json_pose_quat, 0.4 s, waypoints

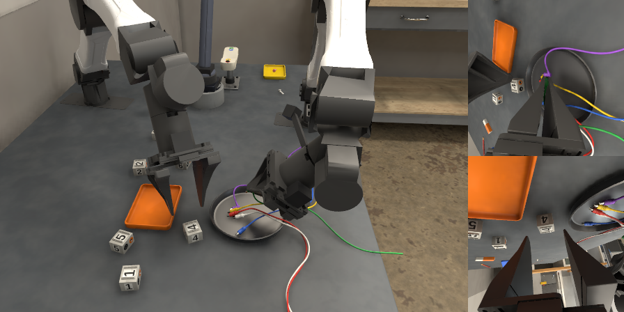R 468 98 48, 47 34 -81, -59 81 0, 48. L 403 201 52, 0 -67 -75, -18 73 -65, 5. Camera 897 274 464, -80 -17 -57, -21 98 -1
{"right": {"position": [0.468, 0.098, 0.048], "rotation": [0.293, -0.295, 0.905, 0.094], "gripper": 0.048}, "left": {"position": [0.403, 0.201, 0.052], "rotation": [0.035, 0.086, -0.930, 0.355], "gripper": 0.005}}

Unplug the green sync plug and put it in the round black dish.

{"right": {"position": [0.456, 0.087, 0.062], "rotation": [0.344, -0.300, 0.884, 0.106]}, "left": {"gripper": 0.000}}
